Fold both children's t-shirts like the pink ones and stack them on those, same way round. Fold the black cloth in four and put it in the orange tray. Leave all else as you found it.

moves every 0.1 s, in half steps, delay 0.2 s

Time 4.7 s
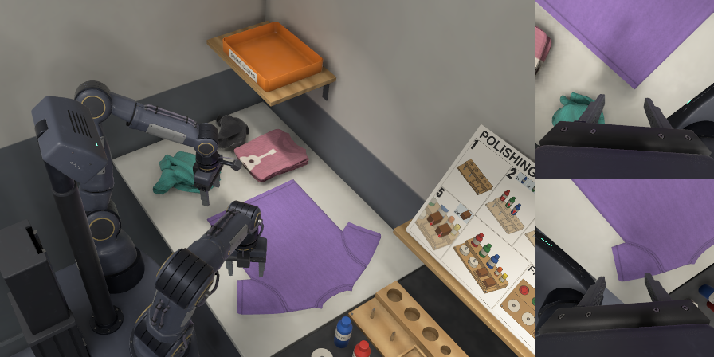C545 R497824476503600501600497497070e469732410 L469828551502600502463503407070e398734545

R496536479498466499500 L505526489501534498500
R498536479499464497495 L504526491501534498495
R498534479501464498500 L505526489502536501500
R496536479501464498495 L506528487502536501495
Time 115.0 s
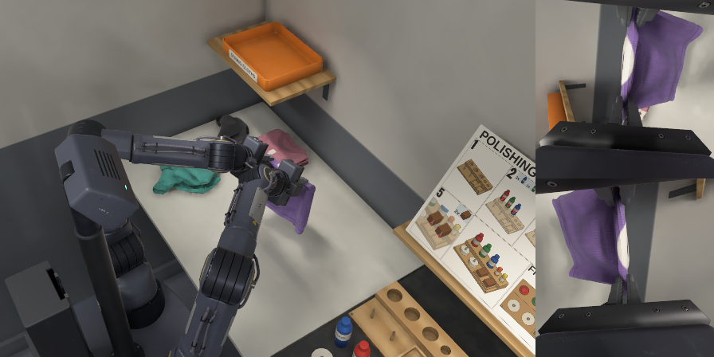C545 R535781522556559558540420544007e489731411 L512781543556559558459580457006e404729499

R496496520517520481500 L510494533517518481500
R496494520517518481500 L510494533517518481500
R498494519514516482500 L509496528514516482500
R498498514512514483500 L509496524514514484500
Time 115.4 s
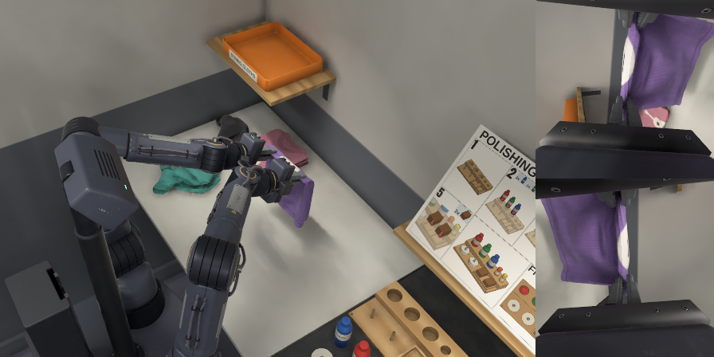C545 R534781526570544556534410528007e482731419 L515780551570544556466590472006e401731504

R497498512511510485500 L507496518511510485500
R498496505509506491500 L502498510506506492500
hold
hold
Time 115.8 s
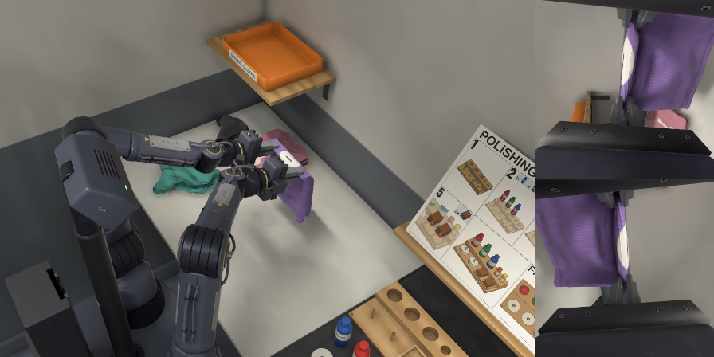C545 R534780530579531552526405518007e477732427 L517780556579532552474595482006e401731504

L500496496503500499500
hold
hold
hold
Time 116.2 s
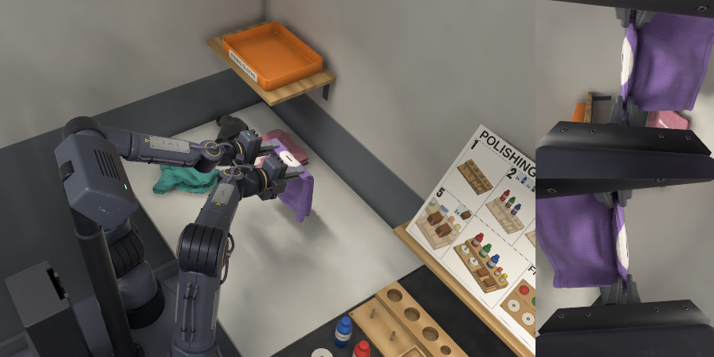C545 R534780530580531552525405517007e476732427 L517780556579531552474595483006e401731504

hold
hold
hold
hold
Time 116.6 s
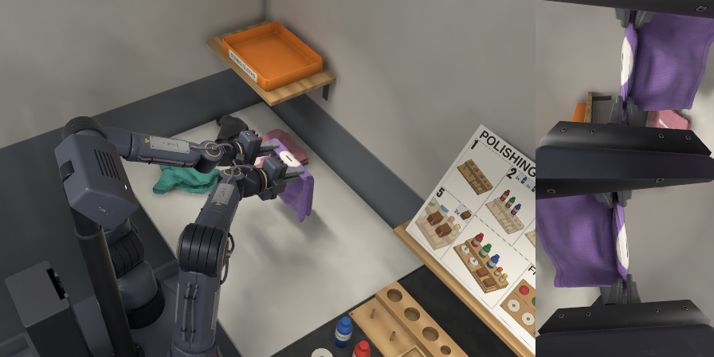C545 R534780530580531552526405517007e476732427 L517780556579531552474595483006e401731504

hold
hold
hold
hold
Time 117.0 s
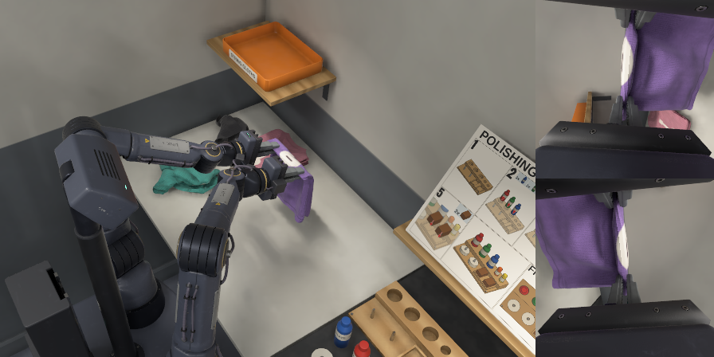C545 R534780530580531552526405517007e476732427 L517780556579531552474595483006e401731504

hold
hold
hold
hold
hold
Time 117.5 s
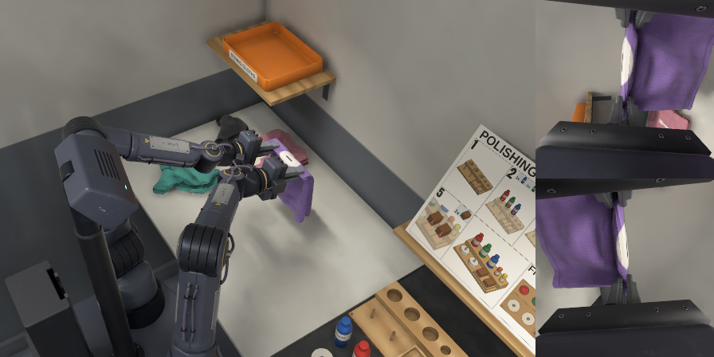C545 R534780530580531552526405517007e476732427 L517780556579531552474595483006e401731504

B500504500
B500513500
B501526499
B501538499
R496500505 B501549499
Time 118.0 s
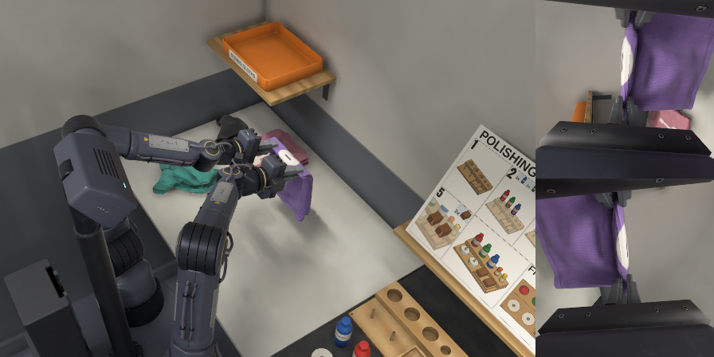C545 R532780532580531552526405517007e475732429 L515780558579531552474595483006e400731506

B501558500
B502563499
B502565499
B502563499
